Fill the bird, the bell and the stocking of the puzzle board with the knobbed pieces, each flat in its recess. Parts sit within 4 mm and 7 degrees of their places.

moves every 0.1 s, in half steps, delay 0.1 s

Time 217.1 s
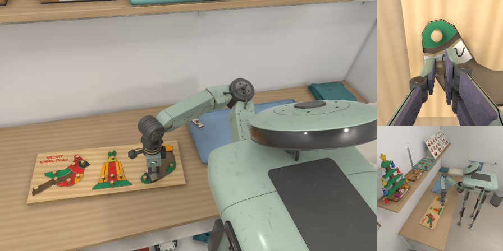C546 R478732411501600500483500599011e555669458

R500510500
R500510500
R500512500
R499510498
R496506498
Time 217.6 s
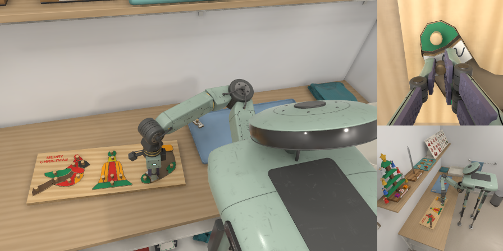C546 R478735410501600500483500599011e554670458

R496502498
hold
hold
R500500500501500502510
R500500500501500502508
hold
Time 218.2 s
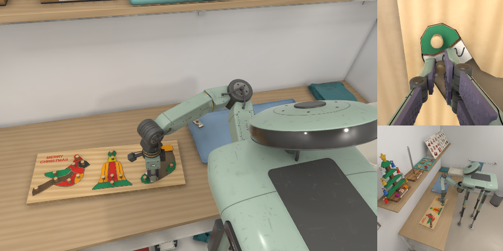C546 R477735410500600501483499599012e554670458

hold
R500496500
R500482500
R501466502
R505468503
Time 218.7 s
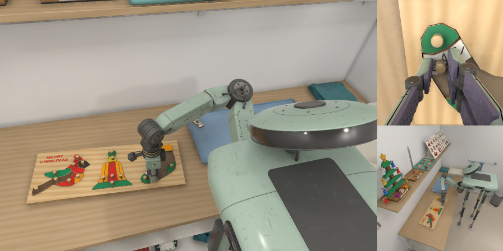C546 R477731410500600501483499599019e554668457

R511478506
R527488516499496498500
R547494526499494498500
R568498538500490500500
R586496549500488500500
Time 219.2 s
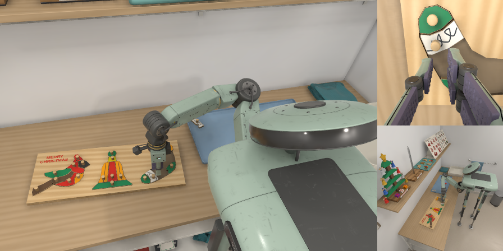C546 R485728415500600500480500598019e568669458

R600496559500486500500
R608496562500484500500
R611496562499484498500e631556467
R612496564500484497500e632536447
R614498565500484497500e628514427
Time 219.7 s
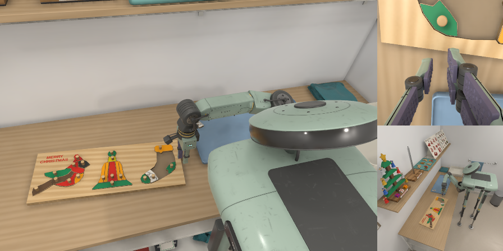C546 R513726431499600500466500594019e604681450

R614498565500484497500e623496410
R612498564502484499500e608492402
R614496565502484499500e593492400
R609498564502484499500e574486403
R609500564500484497500e559494413
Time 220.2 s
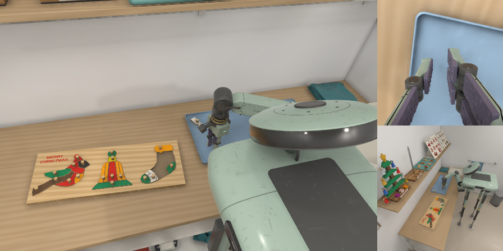C546 R544726448499600500452500588019e633680423

R609500564500486497500e545488421
R612500567502486499500e536494429
R611500565502484499500e527508446
R612502564502484499500e519494452
R614502565502484499500e514492461
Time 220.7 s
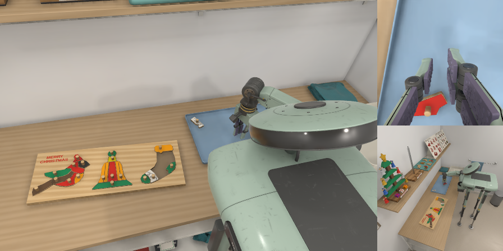C546 R574726465499600500440500580019e642680405

R612500567502484499500e510504478
R612504567502484499500
R612504567500484497500
R611504565500484497500e494488508
R612504569502484499500e491478511
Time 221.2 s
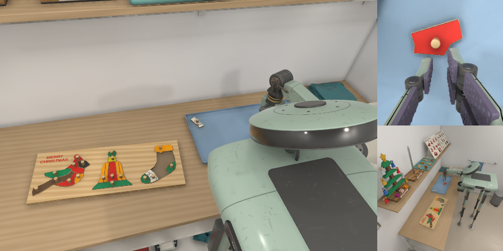C546 R605726482499600499429500570019e643681403

R612504567502484499500
R608504565503484497500
R606508566503486497500
R598508560502486499500
R578510549500488497500
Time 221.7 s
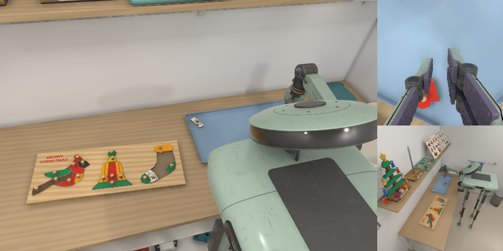C546 R634728499499600500420499559019e640682412

R561512539502492496500
R537512526503494497500
R520510517
R508506509
hold
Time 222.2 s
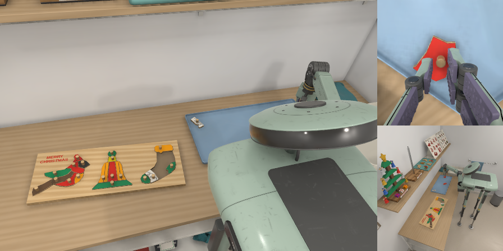C546 R647731506499600500416499554019e637684418

R498500501
hold
hold
hold
R498518501
R498534501
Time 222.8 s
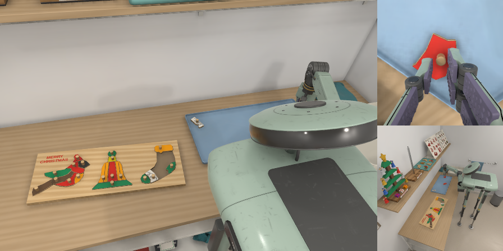C546 R647731507500600500416500554019e637685418

R500530500
R499518498
hold
R500502500
hold
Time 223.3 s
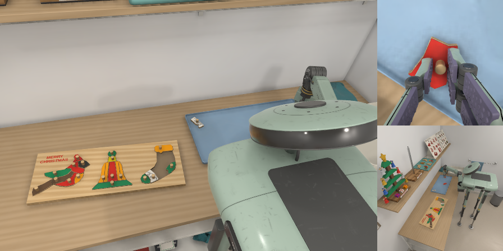C546 R647736506500600500416500554019e638687417

hold
R500502500500500500489
hold
hold
hold
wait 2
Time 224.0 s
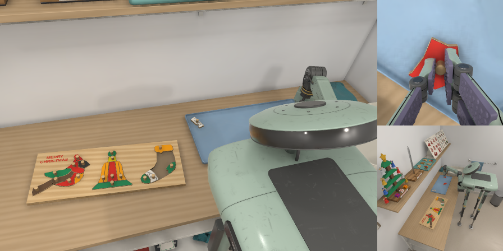C546 R647736506500600500416500554011e638687417

R501492502
R501474502
R496460498
R492460497500502500500
R481468490500504500500
R464478481500508500500
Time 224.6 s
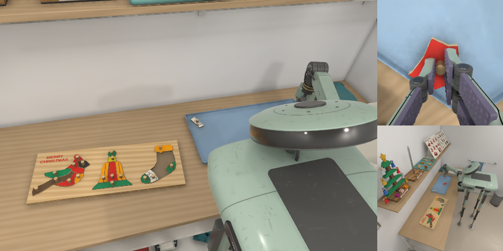C546 R645729506500600500417500555011e637682416

R447486470500512500500
R426492461498518501500
R407494452498522501500
R399496445498524501500
R393494442498526501500
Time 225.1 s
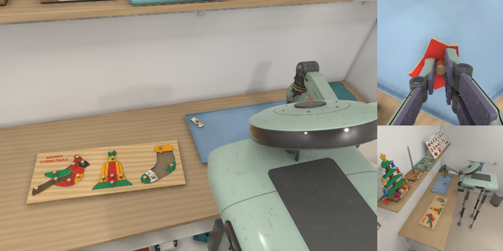C546 R626726496501600501426500567011e641679407

R392496444498526501500
R390496442498524504500
R390496442498524504500
R393498442498526501500
R390498442498526501500
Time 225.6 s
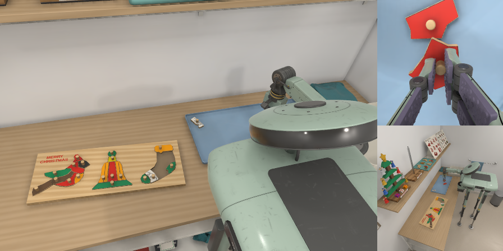C546 R597725480501600500444500583011e641675403

R392496444500526503500
R392498444500526503500e481466514
R392500444498524501500e478472527
R392500444498524501500e479498545
R389500443500526503500e474504558
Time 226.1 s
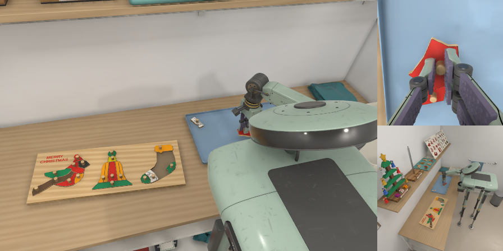C546 R568724465501600500464500593011e637668409

R389500443500526503500e466506567
R390500442498526501500e456500574
R392502444498526501500e447502579
R389502443498526501500e437496582
R392502444498524501500e424496583
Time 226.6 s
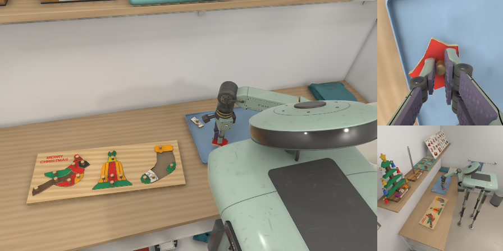C546 R538725449501600501488500599011e623668429

R390502442500524503500e409506588
R390504442500526503500e400506583
R389504443500526503500e386508579
R389504443498526501500e374510571
R393504445498526501500e373510559
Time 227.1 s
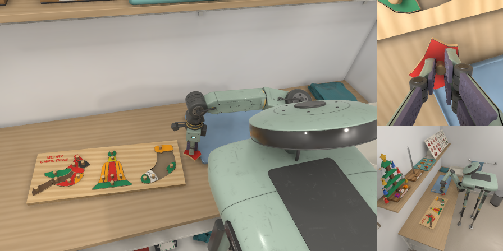C546 R509725434500600500512500599011e594668451

R400506447500524503500e376498538
R411506453501520502500e389510531
R430508463501516502500e409516521
R452510476498512501500
R470508487498508501500
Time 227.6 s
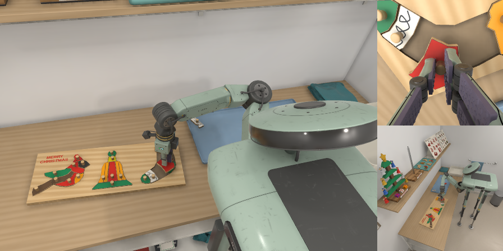C546 R486727421501600500530499595011e567670458

R485506492
hold
hold
hold
R498502501
R498506501
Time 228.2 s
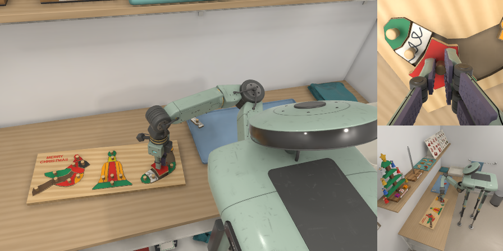C546 R483729420500600500532500595011e564670458

R500510500
R500512500
R500512500
R500512500
R500510500
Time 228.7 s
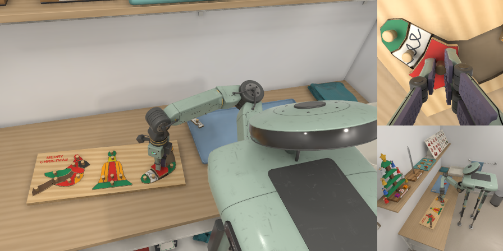C546 R483731420500600500532500595011e564671459

R500510500
R500512500
R500512500
R500508500500502500500
R500506500
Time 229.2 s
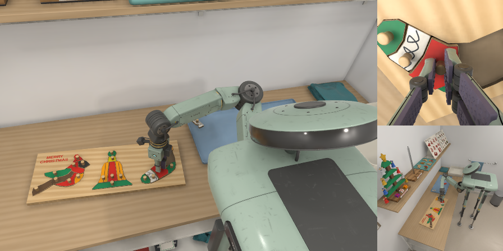C546 R483734420500600500532500595011e564672459

hold
hold
hold
R500500500500500500510
R500500500500500500508
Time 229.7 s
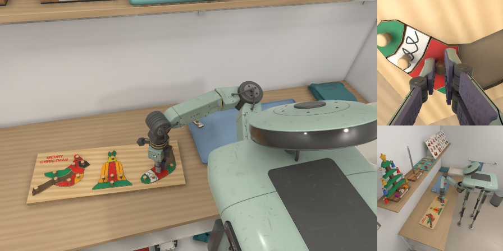C546 R482735420500600500533500594014e564672459

hold
hold
R500492500
R500474500
R501464502
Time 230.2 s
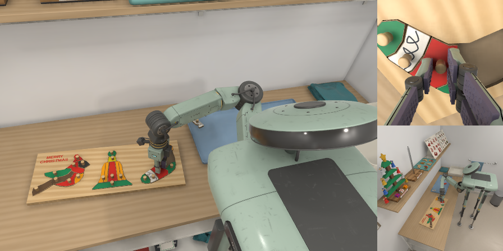C546 R482732420500600500533500594019e564671459

R504470507500496500500
R509482519500490500500
R519490534500484500500
R531494553500474500500
R541492576500462500500
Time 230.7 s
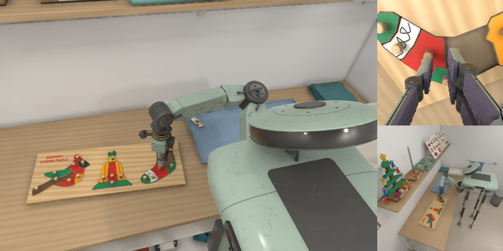C546 R487727427500600500521500598019e572673458

R549492592500454500500
R556494603502450499500
R560496607502448499500e570522486
R561496609502446499500e569504479
R561500612503444500500e563492474
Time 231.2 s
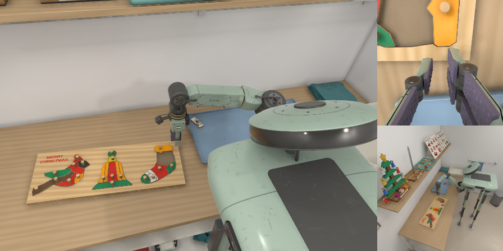C546 R502726455500600499475501597019e591680456

R562504613503444500500e551494476
R561506612502444499500e538510485
R556508603500448500500e526522493
R550512590500454500500e520524496
R538514570502464499500
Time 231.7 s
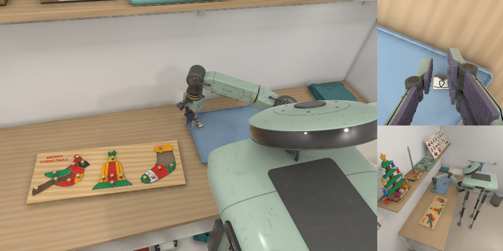C546 R519728485499600499430501571019e601683452

R527514551504474499500
R515514532503484500500
R506510516502492499500
R502506506
hold
